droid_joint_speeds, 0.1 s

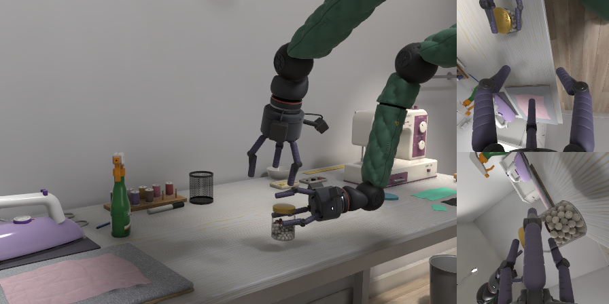R joints 50 36 49 76 104 72 -90, 545 -341 104, 91 41 -9, -8 -4 -100, 66. L joints -34 45 27 66 -18 40 102, 558 -202 227, 16 -21 -96, -81 53 -25, 84. Torso joints 260. Camera 496 867 455, 14 -98 -17, -99 -15 0

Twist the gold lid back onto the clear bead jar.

[0.14, 0.01, 0.05, -0.08, 0.51, 0.10, -0.09, 0.74, 0.36, -0.65, 0.29, 0.57, 0.04, -0.83, -0.02, 0.14, 0.000]
